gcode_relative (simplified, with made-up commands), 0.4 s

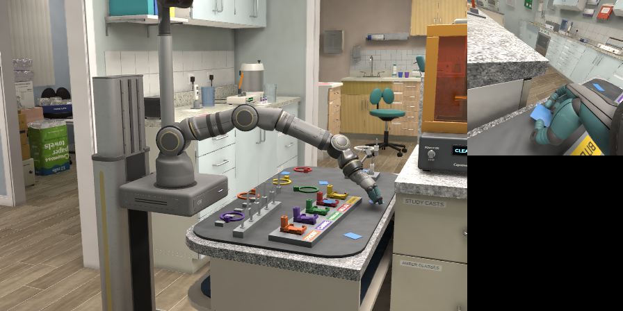R 732 86 21, 39 23 -89, 51 -86 0, 16, tips 14 18 91, 14 57 92, 5 37 61. Base. Camera 973 -1498 481, -41 89 -19, 91 42 -1

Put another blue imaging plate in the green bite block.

G91 G1 X-0.1 Y-1.2 Z0.1 A0.1 B0.0 C0.0 S14.9
M100 (base) 0.0 -42.8 0.0
